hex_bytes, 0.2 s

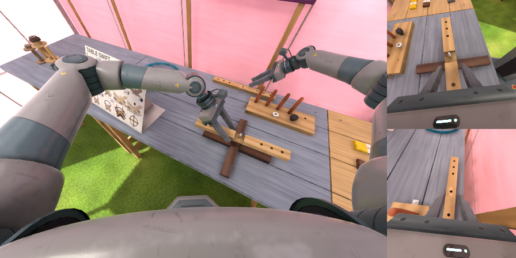R 355 510 681, -57 75 33, 48 -3 88, 45. L 156 492 312, 59 75 -28, -43 0 -90, 60. Base. Camera 582, 0 83 56, 100 0 0

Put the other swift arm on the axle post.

7B480086181A7E5801A5280080080080080080088D800800800
